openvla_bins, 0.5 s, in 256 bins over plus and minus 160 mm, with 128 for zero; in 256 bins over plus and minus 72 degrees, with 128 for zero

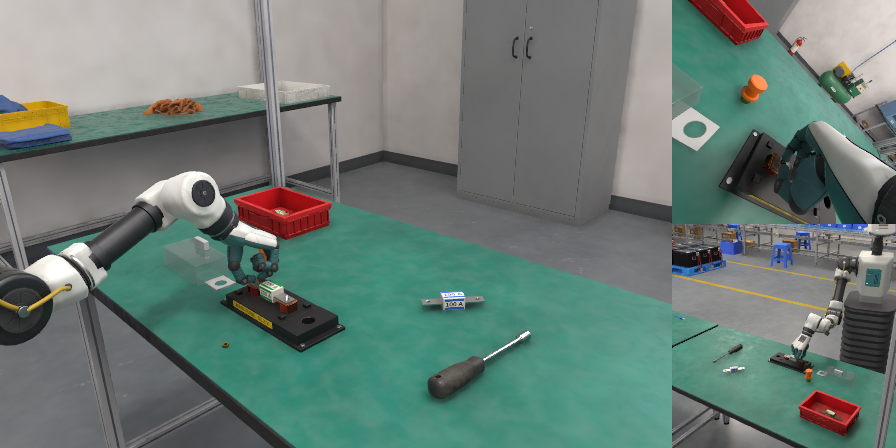R -144 111 1060, 11 96 27, 77 -25 58, 0, tips 17 37 105, 18 57 109, 6 44 68, -10 40 60, -21 40 54. Base. Camera 513, -4 -94 -35

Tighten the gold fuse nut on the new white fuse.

126 128 128 138 215 153 0 127 124 130 126 131 132 128 128 126 128 129 127 128 129 126 128 128 128
